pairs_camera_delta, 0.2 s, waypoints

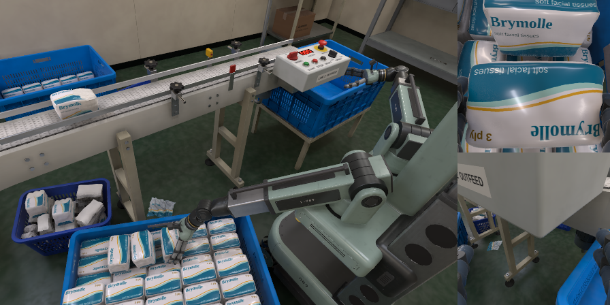R 570 -364 1373, -97 3 22, 14 -69 71, 126, tips 0 -75 146, 12 74 147, -12 74 147. L -230 364 1125, -60 64 48, -23 -71 66, 126, tips 0 78 144, 12 -74 146, -12 -76 146. Camera 1389, 11 -71 -69

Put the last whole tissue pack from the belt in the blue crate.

L: position x=+9 y=-27 z=-25 thumb thumb_x=+0 thumb_y=-1 thumb_z=+1 index index_x=+0 index_y=+0 index_z=+0 middle middle_x=+0 middle_y=+2 middle_z=+0
